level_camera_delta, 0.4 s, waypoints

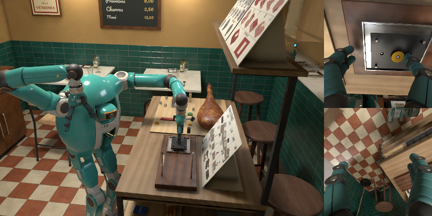R -365 573 1069, 0 100 0, 57 0 82, 126, tips 0 -75 146, 12 74 147, -12 74 147. L 116 813 1354, 0 100 0, -10 0 -99, 105, tips 0 64 145, 12 -58 147, -12 -58 146. Base. Camera 1767, 1 42 91, 100 -1 0

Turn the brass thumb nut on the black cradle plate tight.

R500500500 L493500505500500500484t500493501i500500500m500500500 B500500500
